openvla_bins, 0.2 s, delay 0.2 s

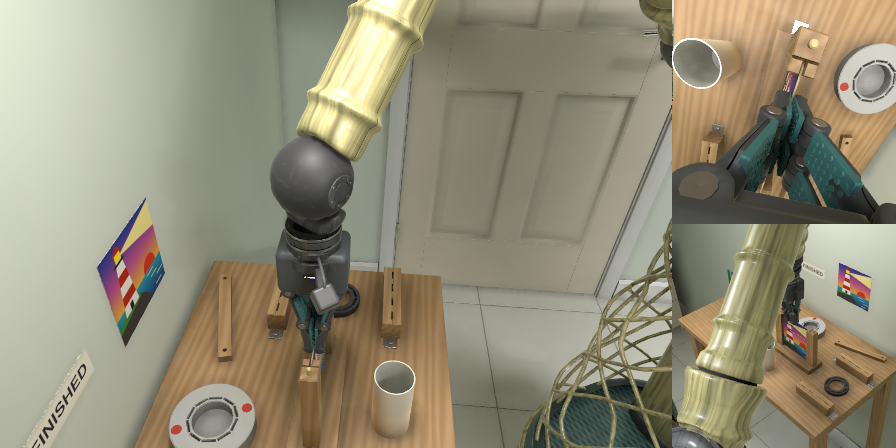R -26 137 682, 0 80 60, -100 -6 8, 1. Base. Camera 691, 0 -80 -60

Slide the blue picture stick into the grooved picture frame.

128 128 128 128 128 128 47 128 128 128
